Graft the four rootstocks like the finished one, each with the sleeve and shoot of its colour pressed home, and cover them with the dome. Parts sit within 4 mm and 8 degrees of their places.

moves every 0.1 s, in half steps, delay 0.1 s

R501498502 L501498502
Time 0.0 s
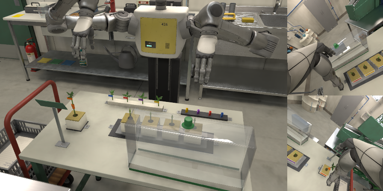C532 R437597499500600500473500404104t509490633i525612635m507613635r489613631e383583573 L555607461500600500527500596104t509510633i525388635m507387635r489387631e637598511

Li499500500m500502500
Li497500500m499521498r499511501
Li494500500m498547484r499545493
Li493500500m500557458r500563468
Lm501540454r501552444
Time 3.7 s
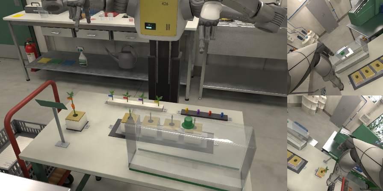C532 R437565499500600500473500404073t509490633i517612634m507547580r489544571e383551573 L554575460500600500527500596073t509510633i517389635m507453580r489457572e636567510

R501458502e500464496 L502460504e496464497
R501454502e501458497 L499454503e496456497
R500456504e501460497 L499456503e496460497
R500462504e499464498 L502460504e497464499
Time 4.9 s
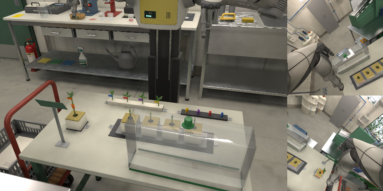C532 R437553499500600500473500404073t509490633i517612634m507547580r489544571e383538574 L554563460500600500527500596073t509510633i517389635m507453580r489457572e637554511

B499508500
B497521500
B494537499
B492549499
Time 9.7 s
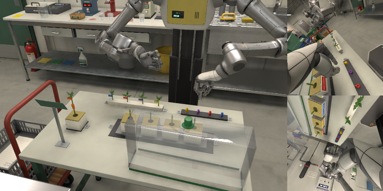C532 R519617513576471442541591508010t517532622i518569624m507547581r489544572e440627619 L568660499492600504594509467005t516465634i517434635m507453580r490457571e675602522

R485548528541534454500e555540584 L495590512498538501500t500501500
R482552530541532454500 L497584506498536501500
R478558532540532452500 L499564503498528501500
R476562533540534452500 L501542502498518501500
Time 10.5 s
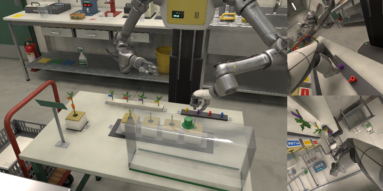C532 R507643525520486403593534514010t517532622i518569624m507547581r489544572e465636654 L568680501491599506581510442007t516466634i517433635m507453580r489457571e665609519

R468592546539536453500 L500498500
R469602548537536454500
R473610543530530462500
R480612535521522471500
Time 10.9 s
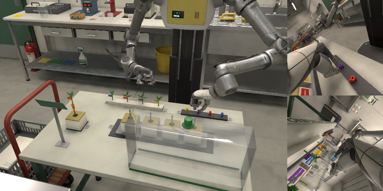C532 R499664534495509400600501495010t517532622i518569624m507547581r489544572e482637666 L568680501491599506581510442007t516466634i517433635m507453580r489457571e664609519

R491598521510512486500
R497578508504506495500
R500548500
R500524500
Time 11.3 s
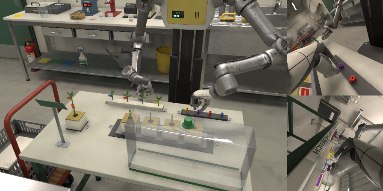C532 R498681536490514401599494489010t517532622i518569624m507547581r489544572e491640665 L568680501491599506581510442007t516466634i517433635m507453580r489457571e664609519

hold
hold
hold
hold
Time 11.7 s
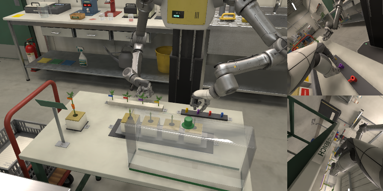C532 R498682536490514401599495489010t517532622i518569624m507547581r489544572e491640664 L568680501491599506581510442007t516466634i517433635m507453580r489457571e664609519

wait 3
R499498503
L502498504
hold
R501498502
hold
L498500501t500498500i500502500
L496508502500502500500t501495500i501505500
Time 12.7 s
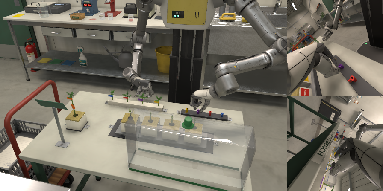C532 R498682536490514401599495489010t517532622i518569624m507547581r489544572e491640664 L568680501491599506581510442007t516466634i517433635m507453580r489457571e665609519

L496518500
L496520502t501496500i501505500
L498514501t500496500i500505500
L499506503t500496500i500505500
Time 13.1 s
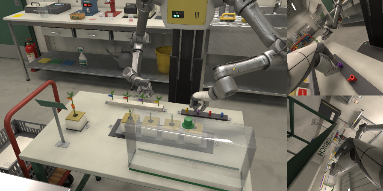C532 R498682536490514401599495489010t517532622i518569624m507547581r489544572e491640664 L567683501492599506580511441000t517461634i518439636m507453580r489457571e663611520

Lt501496500i501505500
Lt501496500i501504500
Lt500497499i501505498
Lt501493497i501509496m500500497r500500497
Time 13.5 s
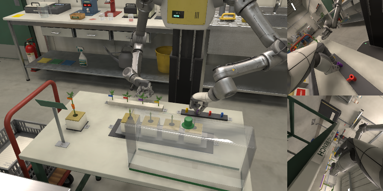C532 R498682536490514401599495489010t517532622i518569624m507547581r489544572e491640664 L567684501491599506580510441000t517458635i518442636m507453580r489457571e663611520

Lt501489495i502512495
Lt501489496i502511496m500500496r500500497
L501496502t501489496m500500497r500500497
L501486502t501489497m500500497r500500497
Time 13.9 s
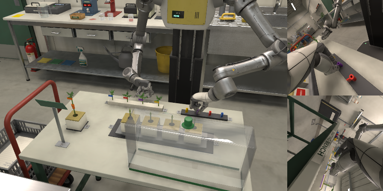C532 R498682536490514401599495489010t517532622i518569624m507547581r489544572e491640664 L567684501492599506580510441000t517457634i518443635m507453576r489457568e663611520

L500470500500498500500t501489497m500500497r500500497
L493446499500492500500t501489497m500500497r500499497
L482430496500486500500
L453424488500478500500t501490496m500500497r500499497
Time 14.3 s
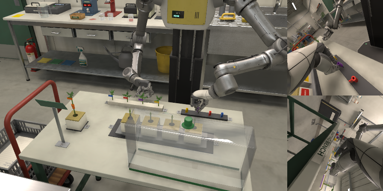C532 R498682536490514401599495489010t517532622i518569624m507547581r489544572e491640664 L566676501491599506583510445000t517457634i518443636m507453572r489456564e665608518

L425432478500472500500
L404446471500472500500t501490496m500500497r500499498
L393456468500472500500
L390464467500474500500t501490497m500499498r500498499
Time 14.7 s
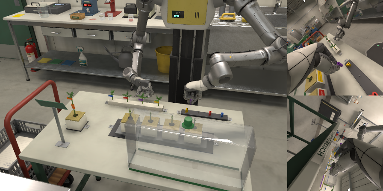C532 R498682536490514401599495489010t517532622i518569624m507547581r489544572e491640664 L551664495491599504591510460000t517457634i518443636m507453569r489455561e655608513

L390466467498474501500
L391466469498474501500
L391464469498474501500
L390464467498474501500
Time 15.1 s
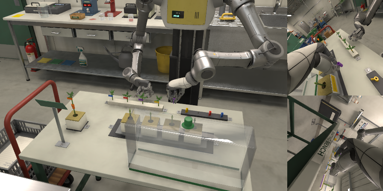C532 R497682536490514401599495489010t517532622i518569624m507547581r489544572e491640664 L528657488491600503597510478000t517457634i518443636m507452568r489453560e636610507

L392466466496474502500
L390470467496472502500
L390476467498472501500
L389484465498474501500
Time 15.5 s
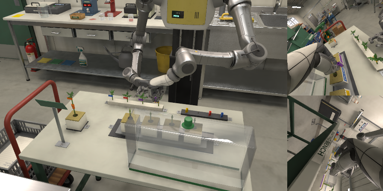C532 R497682536490514401599495489010t517532622i518569624m507547581r489544572e491640664 L506651481490599501599510497000t517457634i518443636m507452568r489453560e615609505

L392492466496474502500
L409502473496478500500
L433508481497482499500
L461516486498488501500
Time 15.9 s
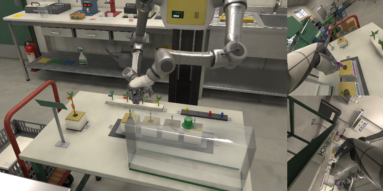C532 R497682536490514401599495489010t517532622i518569624m507547581r489544572e491640665 L485650474491600500599509513000t517457634i518443636m507452568r489453560e595607507

L483522493
L496516497
hold
hold
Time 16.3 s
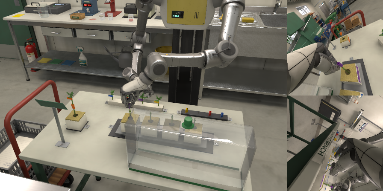C532 R497682536490514401599495489010t517532622i518569624m507547581r489544572e491640665 L481653473490600499598510516000t517457634i518443636m507452568r489453560e592608509

hold
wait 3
L505498502
hold
L504498500
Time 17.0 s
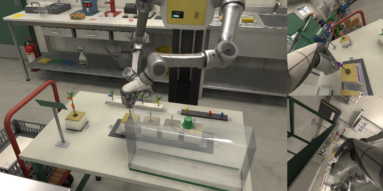C532 R497682536490514401599495489010t517532622i518569624m507547581r489544572e491640665 L481653473490599499598510516000t517457634i518443636m507452568r489453560e592608509

Lt503489496
hold
R502498499 L504498503498500501500
R500500487 L504500503492500497500
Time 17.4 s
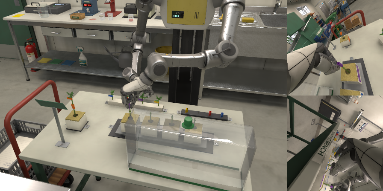C532 R497682536490514401599495489010t517532622i518569624m507547581r489544572e491640664 L481653473490599498598510516000t517457634i518443636m507452568r489453560e593608509

R498500470 L504504503486500498500
R496500457 L504506503488502499500
R496500453 L504508503
R497502459 L503508501
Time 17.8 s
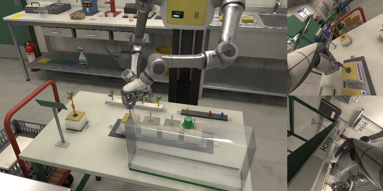C532 R496683528490514401599495490010t517532622i518569624m507547581r489544572e489643658 L482654472491599491598510515000t517457634i518443636m507452568r489453560e593609509

R499500467 L503510501
R500500482 L504508503
L504506503
hold
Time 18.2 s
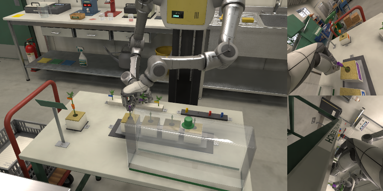C532 R496683524490514401599495489010t517532622i518569624m507547581r489544572e487644654 L482657472491599492598510515000t517457634i518443636m507452568r489453560e593610510

L503500501t503490497
Lt503490497
Lt503490497
Lt503489496
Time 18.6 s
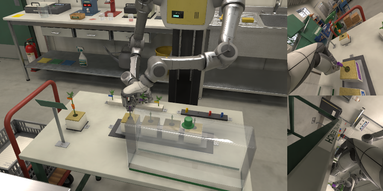C532 R496683524490514401599495489010t517532622i518569624m507547581r489544572e487644654 L482657472491599492598510515000t517457634i518443636m507452568r489453560e593610510

Lt504489496
Lt504489496
Lt504490497
R503498501 Lt504490497
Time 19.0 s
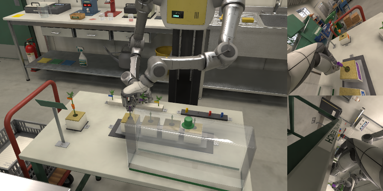C532 R496683524490514401599495489010t517532622i518569624m507547581r489544572e487644654 L482657472491599492598510515000t517457634i518443636m507452568r489453560e593610510

R505498502 Lt504490497
Lt504489496
Lt504489496
Lt504489496
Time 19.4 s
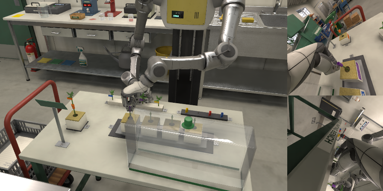C532 R496683524490514401599495489010t517532622i518569624m507547581r489544572e488644654 L482657472491599492598510515000t517457634i518443636m507452568r489453560e593610510

Lt504490497
Rt500503500i500497500 Lt502495498i500505498
R502498499t501504500i501495500 L503500501t500499500i500501500
Rt501504500 Lt500501500i500499500
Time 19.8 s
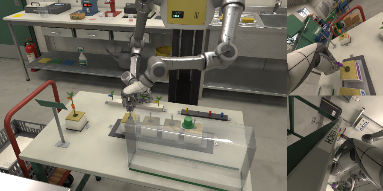C532 R496683524490514401599495489006t517534622i518567624m507547581r489544572e488644654 L482657472491599492598510515000t517458634i518442636m507452568r489453560e593610510

Rt501504500i501495500
Rt501504500i500495500 L501496502t500501500i500499500
Rt501504500i500495500 Lt500501500i500499500
Rt501504500i500495500 L504494503t499505500i499495500m500500501
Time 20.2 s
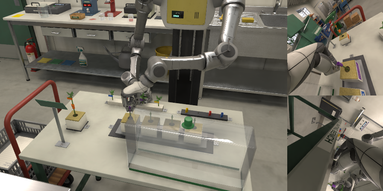C532 R496683523490514401599495489000t518539622i519561624m507547581r489544572e488644654 L481657472491599492598510515000t517459634i518441636m507452568r489453560e593610510

R501498502t501504501i501495500 L504492503t499507500i499492500m500500502r500502505
Rt501504501i501495500 L503484501i499493500m500501508r500503507
Rt500501500i500498499 L501472502m500501505r500503507
Rt500503498i500496497m500500498r500500498 L497468506m500503505r500501505
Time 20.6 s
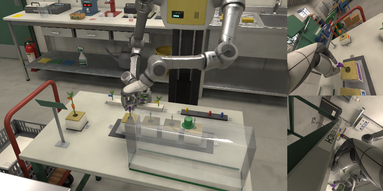C532 R496683524490514401599495489000t518542623i520558625m507547581r489544572e488644654 L482654472491599491598510515007t516466634i517433636m507453574r489456567e593609509

Rt501506496i501493495m500500496r500500497 L489476513m500501504r500500504
Rt501505497i501495497r500500497 L481488516m500501504
Rm500500497r500500497 L483498515
Rt500504499i500497499m500500497r500500497 L488506511m500499502
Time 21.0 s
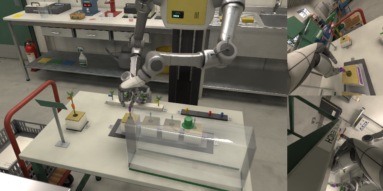C532 R496683524490514401599495489000t518543622i520556623m507547577r489544568e488644654 L478651475491599492598510515006t516466634i517433636m507454578r489456571e591608510

Rt500504499m500500497r500500497 L495512507
Rt500504499m500500497r500501498 L501516502
L504520500m500499501
L503524501
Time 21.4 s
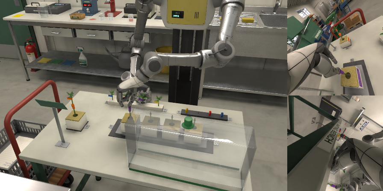C532 R496683524490514401599495489000t518542622i520557623m507547573r489544565e488644654 L477653476491599491598510515006t516465634i517433636m507453580r489456571e589609511

Rt501505498i501496498m500500499r500501499 L503526501
Rt501507498i501495498m500501498r500501498
Rt501508497i501494497m500501497r500501498 Lt499503502
R499494498t501508496r500501497 L500520500
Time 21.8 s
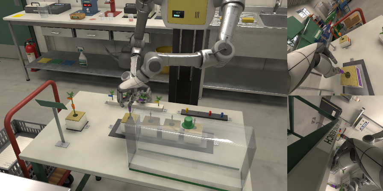C532 R496683524490514401599495489000t518543623i520556623m507548571r489546563e487644653 L478653476491599491598510515005t516464633i517433636m507453580r489456571e589608511

R499482498 L500508500t499504502
R499468498t501508496m500500498 L505494502501498502500
R500458500e488492511 L511478503501496502500t499505501
R501438502e479488516 L532476515501494502500
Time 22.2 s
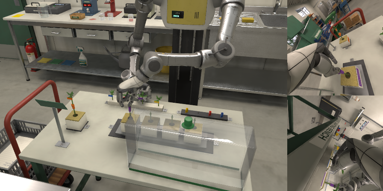C532 R496678523490514402599494489000t518542622i520556623m507548569r489546561e485643655 L478652475492599492598509516008t516467635i517433636m507453580r489456571e590609510

R504414503500500500500e459480517 L569490532501492502500t500500499
R503396496e436476511 L595512543503492501500t500498499
R497386481501498497500e417474492 L603520546504492503500
R489398456501498497500 L599524543505492502500t500499500
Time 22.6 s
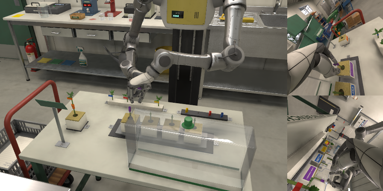C532 R495658522490516402599494489000t518542622i520556623m507548568r489546561e473638657 L494652483491599492597511522008t516467634i517433636m507453580r489456571e607618513

R477420426501500497500 L599528543504492500500
R471448405502500499500 L596536538504492500500
R470470394502500499500 L596546533504492500500
R470486390502500499500 L591558523504492500500
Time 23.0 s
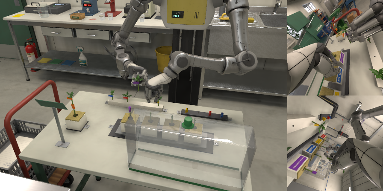C532 R490647504491517402599493489000t518542622i520556623m507548568r489546561e456636639 L513659490490599494595511528007t516467634i517433636m507453580r489456571e626626521

R469494388501500497500 L585570512504494500500
R468498395 L570568504504494500500
R472500407502500499500 L553556502502494499500
R479502430 L532534501
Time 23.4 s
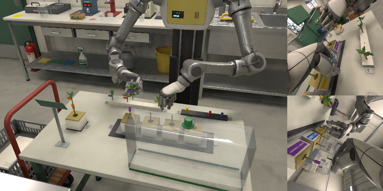C532 R483646482491518402599492490000t518542622i520556623m507548568r489546561e453636618 L527672492490599496594511532007t516467634i517433636m507453580r489456571e639631529

R488508459 L516516501
R496510484 L505502502
hold
hold
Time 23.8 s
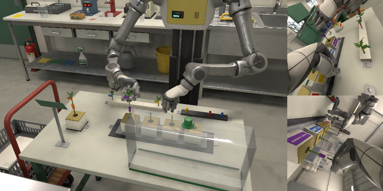C532 R481648476491518402599492490000t518542622i520556623m507548568r489546561e453636612 L529674492490599496594510533007t516467634i517433636m507453580r489456571e640631531

R501498502502500499500
hold
hold
Rt501509496i501495498r500500499
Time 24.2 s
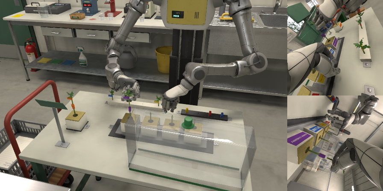C532 R481648476491519402599491489000t518542622i520556623m507548568r489546561e453636612 L529674492491599496594510533007t516467634i517433636m507453580r489456571e640631530

hold
hold
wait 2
L499500503
hold
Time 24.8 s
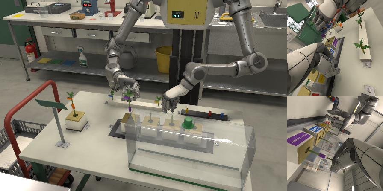C532 R481648476491519402599491489000t518543622i520556623m507548568r489546560e453636612 L529674492491599496594510533007t516467634i517433636m507453580r489456571e640631530

hold
hold
R503498501505500504500
R503496501510500506500
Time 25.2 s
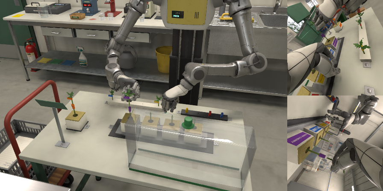C532 R481648476491520402599491489000t518543622i520556623m507548568r489546560e452635611 L529674492491599496594510533007t516467634i517433636m507453580r489456571e640632530

R501498502512500505500
R501502502511500503500 L503498501
R502504504 L519496501500506500500
R504504503 L541494501501514502500
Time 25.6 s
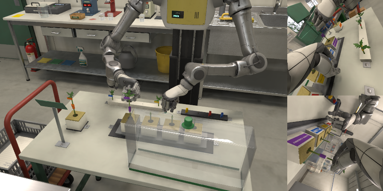C532 R481649476490526404599496489000t518543622i520556623m507548568r489546560e445630610 L529674492491599496594510533007t516466634i517433636m507453580r489456571e641631530

R504506503 L573490502501524502500
R504508500 L600486502500532500500
R503510501 L618484502500538500500
R503512501 L623484502502542499500
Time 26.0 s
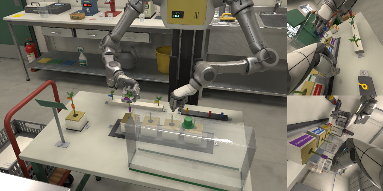C532 R482651476491527404599496489000t518543622i520556623m507548568r489546560e446631610 L544673492490599497598510515007t516466634i517433636m507453580r489456571e660618525

R501512502 L623484502503542501500
R499510503 L620484501502542499500
R499508503 L614490502502542499500
R501508502 L606494501502542499500
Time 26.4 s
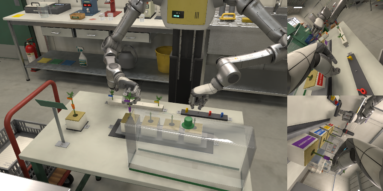C532 R482652476490526404599496489000t518543622i520556623m507548568r489546560e448632610 L569670492490599500598510486007t516466634i517433636m507453580r489456571e677596519

L595498500504542498500
L583506499504542498500
R501502502 L577522500502540499500
R501498502 L572540501502538499500
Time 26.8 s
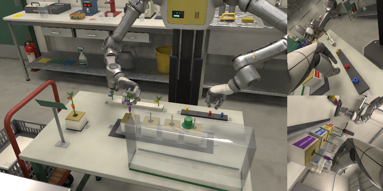C532 R482653476490526404599496489000t518543622i520556623m507548568r489546560e448632610 L588671493490599504590510458007t516466634i517433636m507453580r489456571e682588519

L550546501502530499500
L524540503502522499500
L506524503
hold
